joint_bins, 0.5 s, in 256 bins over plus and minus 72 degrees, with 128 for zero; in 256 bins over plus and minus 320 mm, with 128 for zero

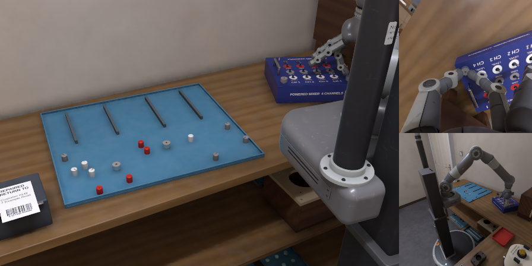R joints 33 41 -1 95 -10 52 -102, 556 -312 908, 2 3 -100, 62 79 4, 9, tips 0 -18 176, 30 125 157, 0 14 179, -30 125 156. Torso joints 786. Base. Camera -567 599 1549, 79 -28 -55, -33 -94 0

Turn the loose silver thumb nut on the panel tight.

142 133 149 124 104 133 51 13 128 128 128 128 128 128 128 128 128 128 128 128 128 128 128 128
